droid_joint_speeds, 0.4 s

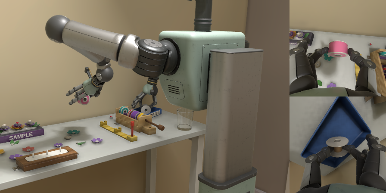R joints 90 20 -127 35 -55 36 58, 733 -299 47, 11 18 -98, 49 85 21, 19, tips 0 -19 145, 23 78 145, 0 18 146, -23 78 145. L joints 110 37 -124 119 -49 -48 -108, 644 168 193, 80 0 -60, 0 -100 1, 49, tips 0 35 145, 23 -78 145, 0 -32 146, -23 -78 145. Torso joints 830. Base. Camera -819 980 585, 75 -62 -23, -63 -78 3

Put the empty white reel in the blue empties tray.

[0.00, 0.00, 0.00, 0.00, 0.00, 0.00, 0.00, 0.83, 0.000, -0.013, 0.003, 0.000, 0.000, 0.000, 0.000, 0.017, 0.004, 0.000, 0.000, 0.000, 0.00, 0.00, 0.00, 0.00, 0.00, 0.00, 0.00, 0.72, 0.000, 0.000, 0.000, 0.000, 0.000, 0.000, 0.000, 0.000, 0.000, 0.000, 0.000, 0.000, 0.000, 0.000, 0.000, 0.000]
